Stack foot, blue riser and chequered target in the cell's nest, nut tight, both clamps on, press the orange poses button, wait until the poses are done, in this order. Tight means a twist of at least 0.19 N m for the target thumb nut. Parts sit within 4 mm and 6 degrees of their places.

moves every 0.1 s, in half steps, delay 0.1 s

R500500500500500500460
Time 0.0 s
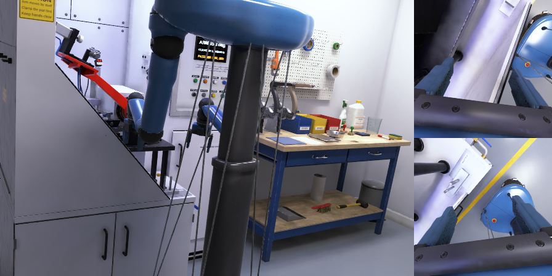C512 R503624739492599510599509489094e554591672 L425624717498599512579509439094e455586638

R498508498494514499460 L489484496506492501500
R495522495484536498460 L474458490512480502500
R491534493473556498500 L459436484520470501500
R489542492467572497460 L446422480524464500500
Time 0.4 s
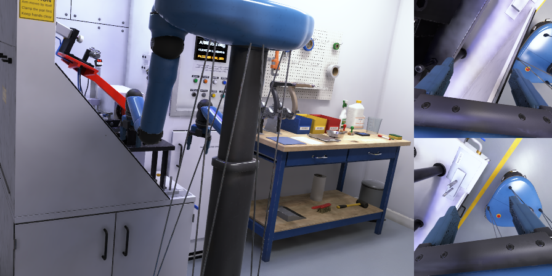C512 R502629738495600500593505463070e551591676 L420616715495598521586515452094e454587635

R486544490463578495468 L438414479527460502500
R484544490461580496500 L436410477529458504500
R484540490461582494500 L436410477531456503500
R484534490460582492500 L436408475531458502500
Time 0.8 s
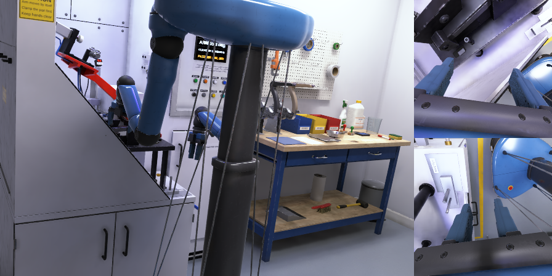C512 R499638736491596475555484418038e546591683 L406596710484591539596523486094e452587631

R483528492458580492500 L433406474529458502500
R483524494456580490500 L433408474529458504500
R483520494456580490500 L435412473529460504500
R481516497456580488500 L440414475527462504500
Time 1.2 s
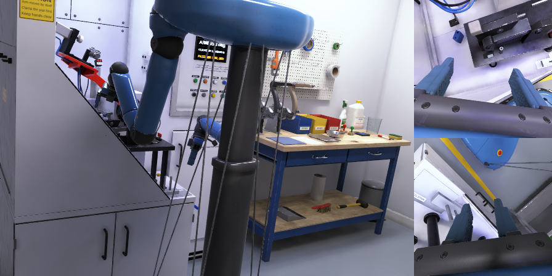C512 R495644735475585454497452412038e544590689 L391576704468580551595524522094e447586632

R482514499456578488500 L446424476525466502500
R482514501454578489500 L454434477523470503500
R482514503454578489500 L463444479519474503500
R481514507454576489500 L469454482514480502500
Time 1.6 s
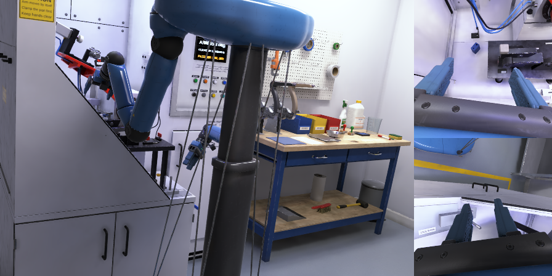C512 R491648735452571448448430451038e545590691 L381561699454570555586520547094e441584634

R481514509452576489500 L478470489510488501500
R483514511452576489500
R484516513452576489500
R484516515450576489500
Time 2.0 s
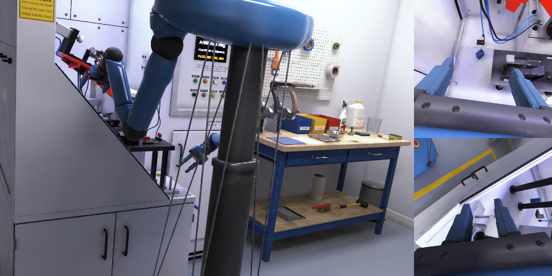C512 R487651737430558459432429516038e547590688 L378557697451567555583518552094e440584634

R487518518450576491500
R489520520450576491500
R491522520450576491500
R493524521448576492500
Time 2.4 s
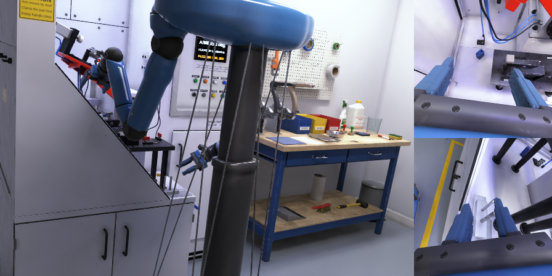C512 R484655742416552483455451575038e549591681 L378557697451567555583518552094e440584634

R493524521450572493500
R495524521455568495500
R496524517459562496500
R496524515463556497500
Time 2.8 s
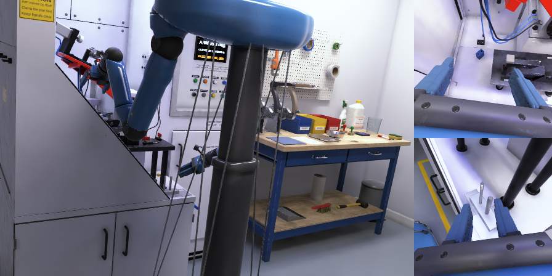C512 R483661746416554508500485599038e551591674 L378557697451567555583518552094e440584634

R490524512473542498500
R481526509484526498500
R483518507492514499500
R492508503
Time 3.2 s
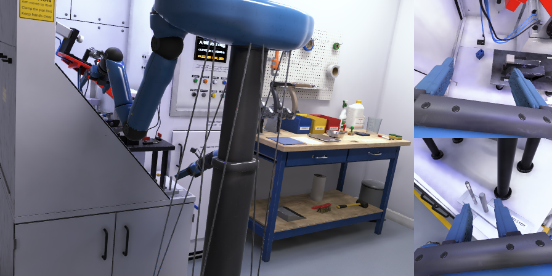C512 R480666748420557518522499598038e551591673 L378557697451567555583518552094e440584634

hold
hold
L500498498
hold
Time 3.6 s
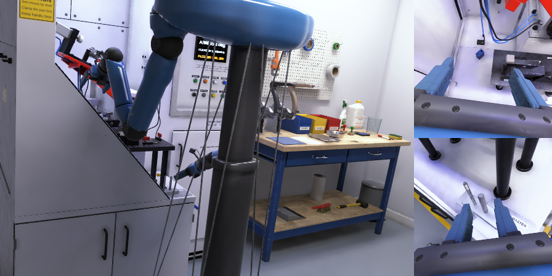C512 R480666749420557519523500597038e551591674 L378557697451567555583518552094e440584634

hold
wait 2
R486508502
R474516504 L500498498
R472518504498500500500
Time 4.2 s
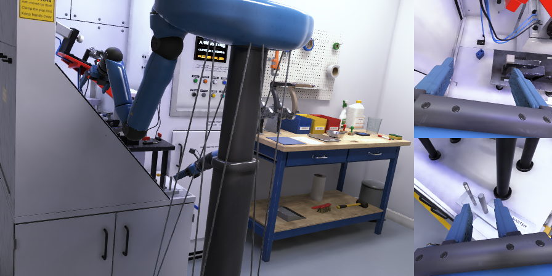C512 R477668749420557519523500597038e550591677 L378557697451567555583518552094e439583634

R474518504
R479514505
R484512504
R490506501
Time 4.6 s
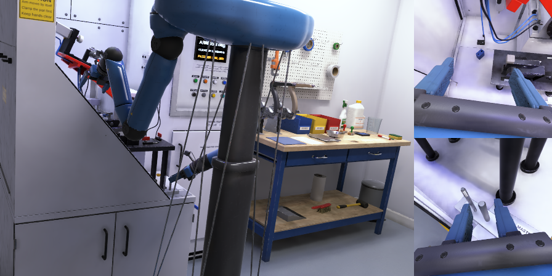C512 R473671750420557518523500597038e548591681 L378557697451567555583518552094e439583634

hold
hold
R502500502500500500462
hold
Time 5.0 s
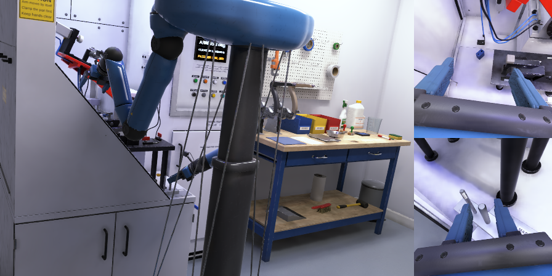C512 R471672750420557518523500597038e548591682 L378557697451567555583518552094e439583634

R500498500
hold
hold
R500500500
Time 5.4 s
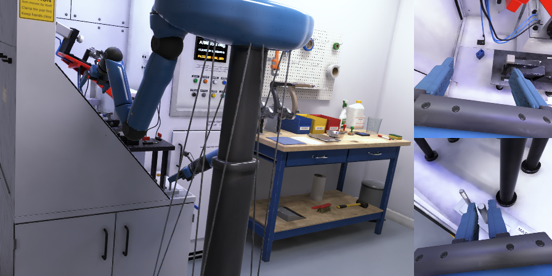C512 R471672750420557518523501597013e548591682 L378557697451567555583518552094e439583634

hold
R500492500
R500484500
R498472502
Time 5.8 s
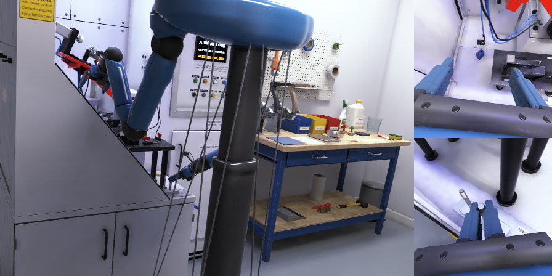C512 R471671750421558518523501597012e548591681 L378557697451567555583518552094e439583634

R500468500
R502474498
hold
hold
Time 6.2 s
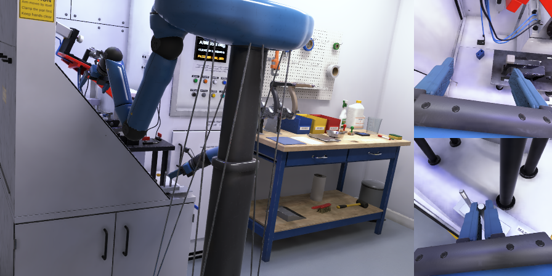C512 R471666750420558518523501597012e549591679 L378557697451567555583518552094e439583635

hold
R499468496500502502500 L528518496494500499500
R497438490500504502500 L559538489489500496500
R483426482500504500500 L582550482487502492500
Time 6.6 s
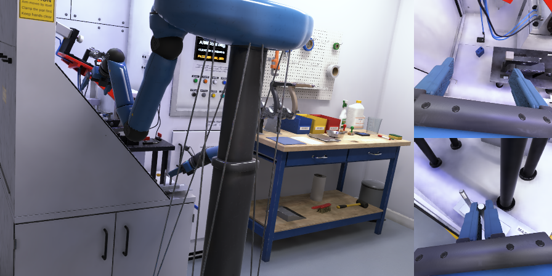C512 R471662750421558519524501597012e550591677 L382560697451569553583519552094e441584634

R470422474498504500500 L595556476483502492500
R462416473 L597564473480504491500
R460412474500502502500 L591568472482504489500
R464408477 L576566468482504490500
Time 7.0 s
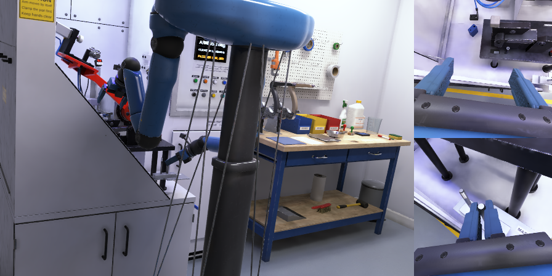C512 R464643744422559521527501596012e556590669 L404575691458580543586520547094e457589623

R474404478502500502500 L563566464485502492500
R487398478 L548570456487502492500
R499396480500502502500 L536574446489502492500
R508400487500506502500 L528580433493500491500
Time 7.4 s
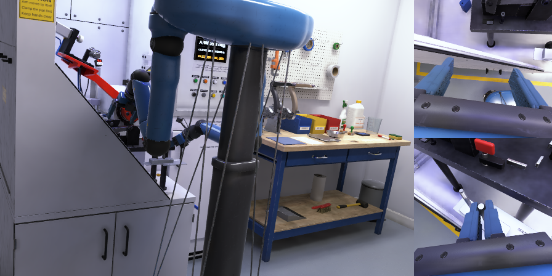C512 R460622739423560522528501596012e560590667 L415591682463586535588520544094e467591607

R510406499501508504500 L525584423495498493500
R509412517501510504500 L526582419497496492500
R505420534503512504500 L528578417499494492500
R499424551503514506500 L528574419499492494500
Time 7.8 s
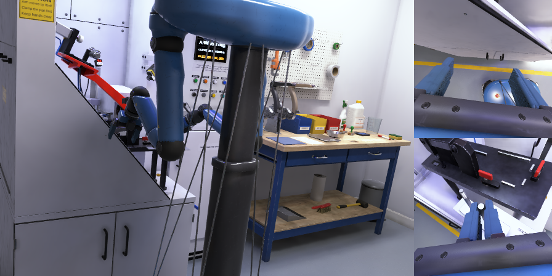C512 R462603742424559528535501594012e558590668 L421609664468589532588515546094e484586585

R497432563503516506500 L527568423499492496500
R494446570503518504500 L526558433499492496500
R488462567502516502500 L526550442500494498500
R481480563502514500500 L521540452500494498500
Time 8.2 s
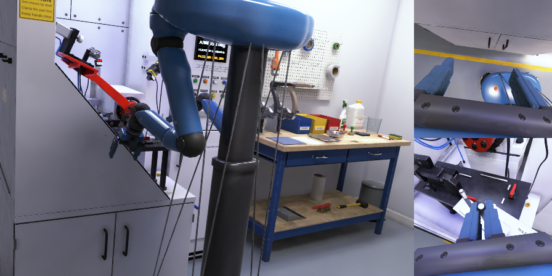C512 R461591756427557538546501589012e550591678 L427622649469590530585513551094e500576574

R474490558500514500500 L517530463
R462500542500510500500 L509516478
R455504525 L503504491
R469502509500502500500
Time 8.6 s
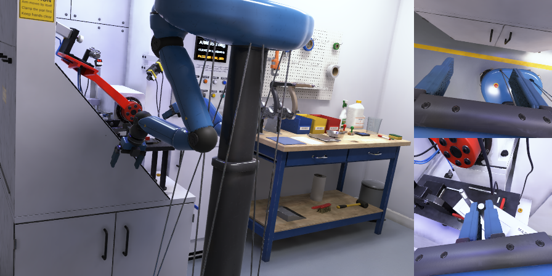C512 R453592766430557543553500585012e542590686 L430627644469590529584512552094e506572572

R490498499 L500500500
hold
L502498498500498500500
hold
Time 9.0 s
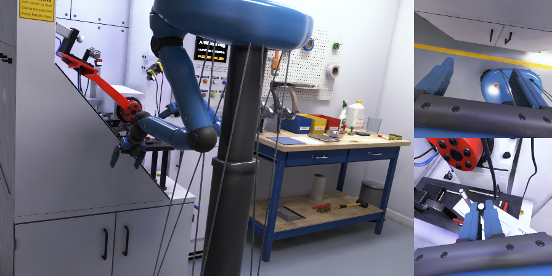C512 R451592766431557543553500585012e541590687 L430627644469590529584512552094e506572572

hold
R476502502502498500500
R452506503502496500500
R441504499502494502500
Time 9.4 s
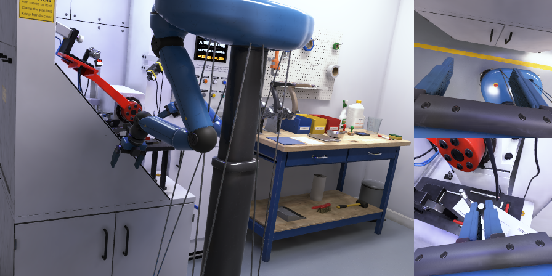C512 R446593767430557543552499585012e539590689 L430626644469590529584512553094e506572572

R438500491500492502500
R438498489500492500500
R440500491500492500500
R443500498
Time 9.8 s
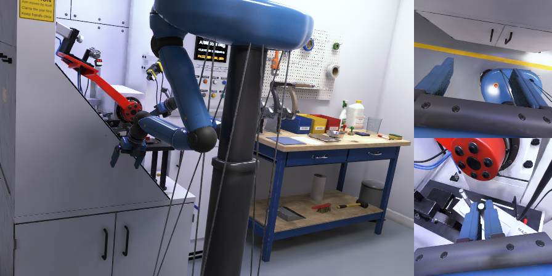C512 R432594765428557539547499588012e532588693 L430627644469590529584512553094e506572572

R446500506500496500500
R453506507500492500500
R458512502500486502500
R467516497502480502500
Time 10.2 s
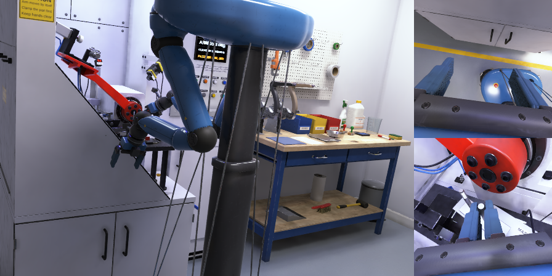C512 R422596767426557535543500591012e526585697 L430627644469590529584512553094e506572572

R481520495502476500500
R501526492500476500500
R513530492500480500500
R511526492500488500500
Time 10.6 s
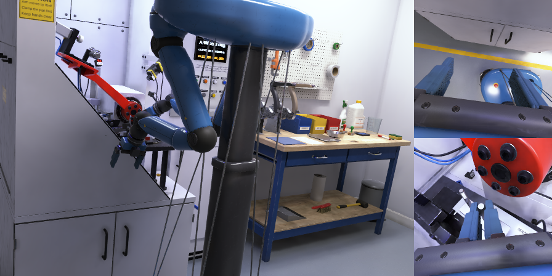C512 R419602765421557522526500597012e524584701 L429627644469590529584512553094e506572572

R503520493
R499510494
hold
hold
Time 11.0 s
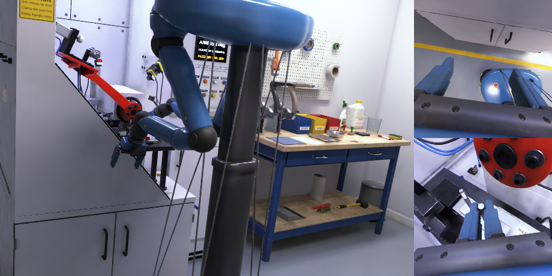C512 R419606765420557519523499597012e525584700 L430627644469590529584512553094e506572572

hold
hold
hold
hold
R502494498
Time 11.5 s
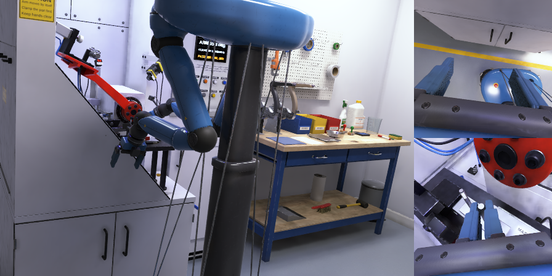C512 R419606765420557519523499597012e525584700 L430627644469590529584512553094e506572572

hold
hold
hold
R502498500
R502502498
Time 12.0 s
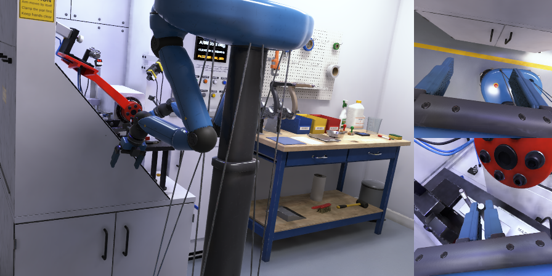C512 R419606764420557519523499597012e525585700 L430627644469590529584512553094e506572572

R502504498
R500506498
R500506500
R502504500
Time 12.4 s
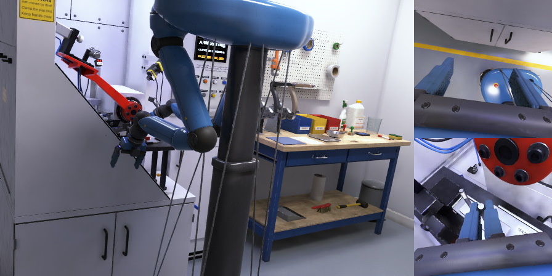C512 R419609764420557519523499597012e525585700 L430627644469590529584512553094e506572572

R502504500500500500500
R502506498
R502504498
R502504498
